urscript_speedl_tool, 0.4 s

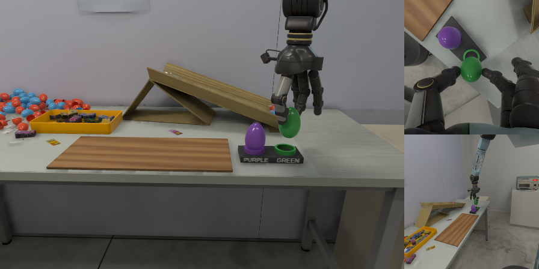R 238 222 753, 0 100 1, 73 -1 69, 46, tips 0 -36 176, 30 95 176, 0 33 178, -30 94 176. Camera 355, 0 35 94, 100 -1 0

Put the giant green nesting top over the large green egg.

speedl(in_tool([0.002, 0.000, 0.009, 0.00, 0.00, 0.00]), a=5)
rq_move(204)
set_thumb([0.000, 0.000, 0.000])
set_index([0.000, 0.000, 0.000])
set_middle([0.000, 0.000, 0.000])
set_ring([0.000, 0.000, 0.000])
